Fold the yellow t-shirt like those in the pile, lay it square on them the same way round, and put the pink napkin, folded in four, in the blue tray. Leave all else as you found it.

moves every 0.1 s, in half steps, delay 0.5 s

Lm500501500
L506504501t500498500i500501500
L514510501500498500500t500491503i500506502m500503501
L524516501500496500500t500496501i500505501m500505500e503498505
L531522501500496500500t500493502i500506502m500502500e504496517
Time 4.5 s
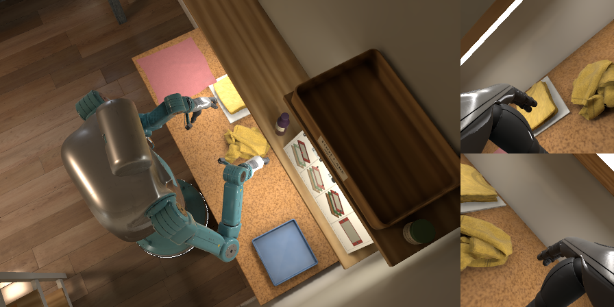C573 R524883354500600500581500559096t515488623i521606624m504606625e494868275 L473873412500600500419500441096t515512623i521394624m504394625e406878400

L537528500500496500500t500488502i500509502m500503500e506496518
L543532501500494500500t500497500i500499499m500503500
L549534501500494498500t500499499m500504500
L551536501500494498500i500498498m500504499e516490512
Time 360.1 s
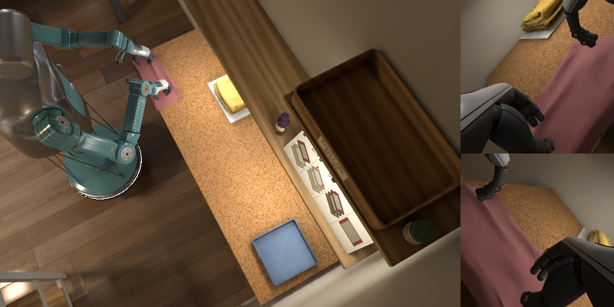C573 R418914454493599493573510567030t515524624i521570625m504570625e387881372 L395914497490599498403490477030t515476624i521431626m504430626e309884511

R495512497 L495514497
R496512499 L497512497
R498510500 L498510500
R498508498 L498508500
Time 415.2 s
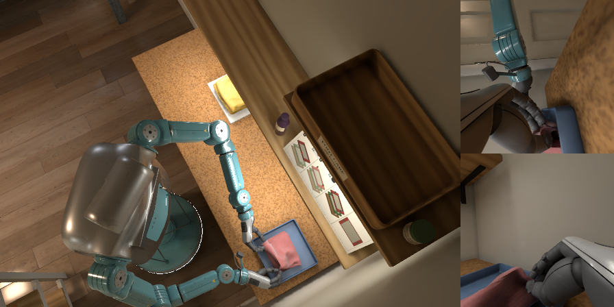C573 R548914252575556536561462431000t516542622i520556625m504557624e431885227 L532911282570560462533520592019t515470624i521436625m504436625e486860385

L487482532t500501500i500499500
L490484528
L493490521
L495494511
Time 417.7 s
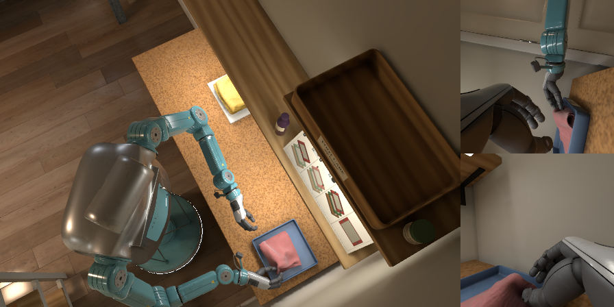C573 R547911252575556536561462431021t515529624i521565625m504565625e430885225 L523900300566564461497554584024t515473624i521433625m504433625e463873405

R494478501497500503500 L497488505494490509500
R496480507494496509500i500501500 L499488506498492510500
R498480510491494512500 L499488506500494510500e511492507
R496480509491492514500t500499500m500501500 L501488506500494510500t500501500m500499500e517488508
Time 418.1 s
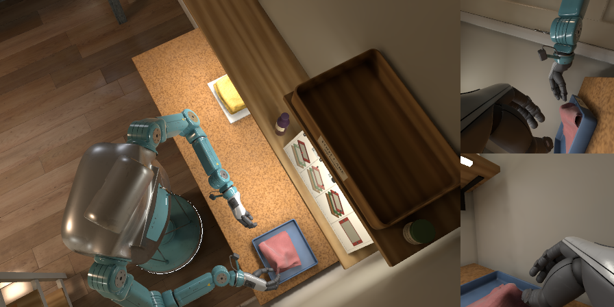C573 R544906251575556536561462431022t515529624i521566625m504565625e427884221 L522898302565566461483562576026t515474624i521433625m504433625e454878403

R497478512488490516500 L501486504499494512500e519488506
R497478512486490517500i500501500 L501486504501496513500e519488506
R497478512485488521500 L503486507503496513500e521486507
R497478514485488523500t501499500 L501486506503496513500i500499500e521484505
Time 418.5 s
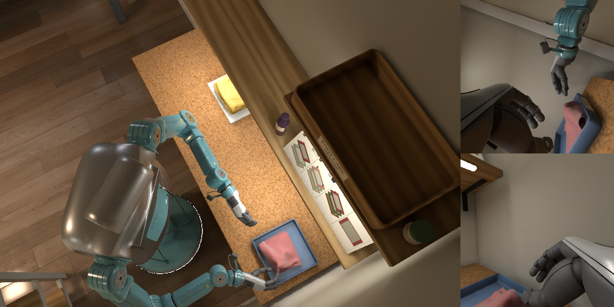C573 R542902251572560535564463433023t515528624i521566625m504566625e427883217 L521896304563569463473564572026t515473624i521432625m504433625e451880403

R497478514483488523500 L501484504503496513500
R497480516482486525500t500499500i500501500m500501500 L501486504503496515500t501501500
R498480516482486527500t500499500e546458488 L503486507503496515500
R499480514482486527500t500499500 L503486507503496513500
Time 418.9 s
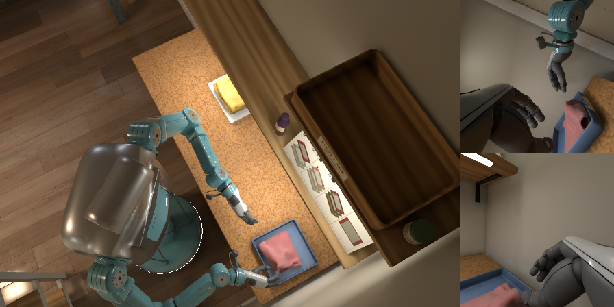C573 R541898254562571534572465441025t515527624i521567625m504567625e432878212 L521893305558574466465561571027t515474624i521432625m504432625e454878405

R497480514482486525500 L503486505503498513500
R497482516482486525500t500499500m500501500 L501488504503498513500t500501500i500499500m500499500
R499482514482486525500 L503490505504498511500
R499482514485486523500t500499500i500501500 L501490504504498511500
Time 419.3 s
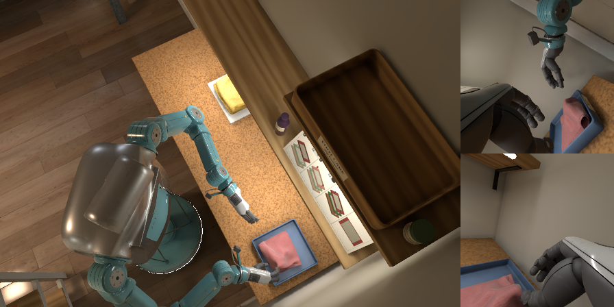C573 R540894256545584529583472452026t515526624i521568625m504568625e439871208 L521890306551580469456555571028t515475624i521431625m504432625e459874405

R499484512485488521500 L501490504504498509500
R499488512485490519500t500499500i500501500m500501500 L502490502502498509500
R500490510486492517500 L502494502503498507500
R497490512488492516500t500499500i500501500 L502494502501498504500
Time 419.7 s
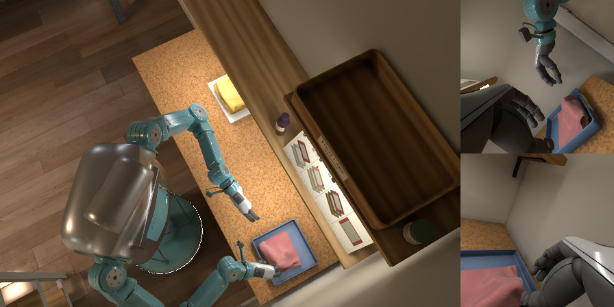C573 R538890259526594520592482464028t515525624i521568625m504568625e449863208 L521888308544586472450549572029t515475624i521431625m504431625e463871406

R498490508491492512500
R499492506494494509500 L500500500500500502500
R500496502497498505500
hold
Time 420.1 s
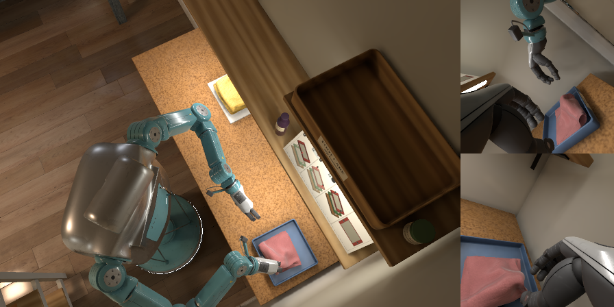C573 R537887261510599511596493473030t515525624i521569625m504569625e456857211 L521886308538589474446544572030t515476624i521430625m504431625e466869406

hold
R504504501500504500500 L497498505
R508506500500508498500t501504499i500497499m500498499 L492496510500498502500
R513510499500512498500t500502500i500498500m500498500 L486496515
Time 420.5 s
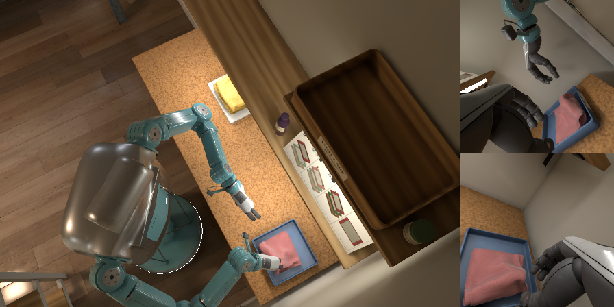C573 R537886263502600505598500478031t515524624i521570625m504570625e461853214 L521886309536590475445543572030t515476624i521430625m504431625e467868406

R513512499502516498500t500503500i500498500m500499500 L482494516498496502500
R515514499503518497500t500506499i500496499m500498499 L479494520495496503500
R517514498501520496500t500503500i500497500m500496500 L477494521495496505500
R519516496501522496500t500501500i500499500m500499500 L476494523497496505500
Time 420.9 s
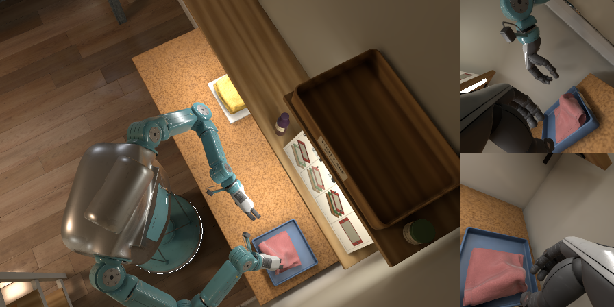C573 R537886263501600505597500476031t515524624i521570625m504570625e461853215 L521885309536590475445543572030t515476624i521430625m504431625e467868406

R521518498503524497500t500503499i500498500m500499500 L475492527497494503500
R521518498503524497500t500502500i500497500m500497500 L474492527497494503500
R521518498501524496500t500500501i500499500m500499500 L474492527497494503500
R519520498501522496500t500504500i500497500m500498500 L476492525497496505500
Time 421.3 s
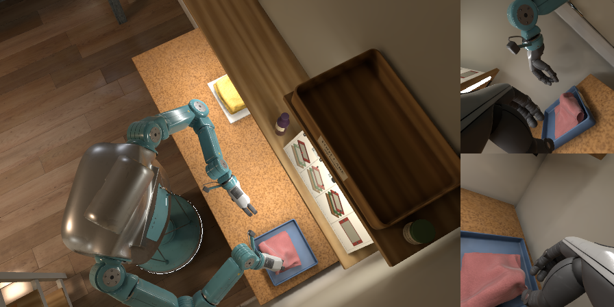C573 R540889262504600506594498465023t515529624i521566625m504567625e462854218 L517884313535590474442543569030t515476624i521430625m504431625e464868410

R519520496501522496500t500501501m500497501 L476494523497496505500
R519520496503520497500t500503500i500497500m500496500e510498521 L479494520497496503500
R517520498503518497500t500503500i500497500m500495500 L482494518497496503500
R513520497501514496500i500497501m500495500 L487496513
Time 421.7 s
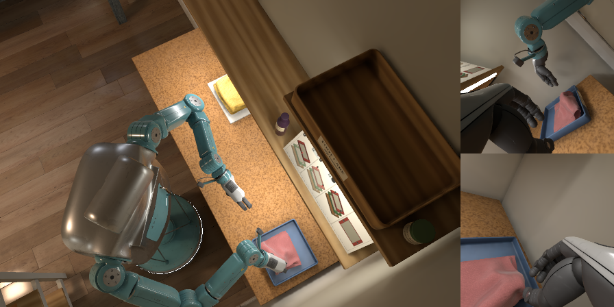C573 R545892262507599507586497450018t515531623i521564625m504565625e464856223 L511883318534590473438543566030t515476624i521430625m504431625e460866415

R509518496500510498500t500501500i500501500m500499500 L492500510498498502500
R505520495t500505499i500497499m500498499 L497500505
R503520495t500499500i500499500m500499500
R501522494t500505498i500495499m500497499 L500500500
